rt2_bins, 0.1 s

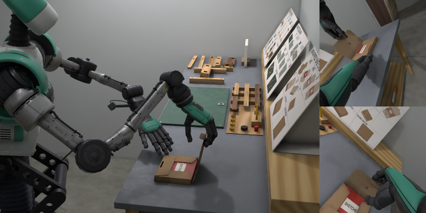R 591 -177 125, -10 3 -99, 95 -28 -10, 36, tips 15 21 124, 21 73 126, 4 72 125, -12 73 122, -28 75 109. L 451 26 5, 4 -4 -100, -43 90 -5, 30, tips 56 -104 75, 27 -143 97, 4 -154 102, -18 -145 97, -40 -123 85. Base. Camera 289 -1422 724, 13 93 -35, 99 -15 -2

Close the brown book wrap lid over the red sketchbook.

0 115 132 126 126 120 127 159 128 128 128 128 128 128 128 128 128 128 128 128 128 128 128 128 128 128 128 128 128 216 128 128 128 128 128 128 128 128 128 128 128 128 128 128 128 128 128 128
